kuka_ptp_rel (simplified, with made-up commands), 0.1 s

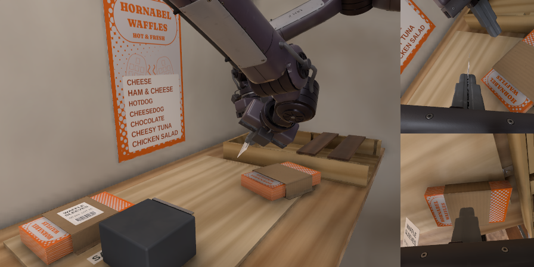R joints 109 5 -137 65 -64 54 -23, 531 -98 125, -33 6 -94, -19 -98 0, 0. L joints 101 41 -127 131 -13 -53 -100, 480 22 157, 75 -38 -55, -66 -55 -51, 0. Torso joints 741. Base. Camera 85 544 324, 72 -65 -23, -67 -74 -3

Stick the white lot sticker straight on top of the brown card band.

R: GRIP(0.2)
L: PTP_REL {A1 -1.47, A2 -6.41, A3 -0.01, A4 -1.78, A5 -0.13, A6 -6.23, A7 -2.96}
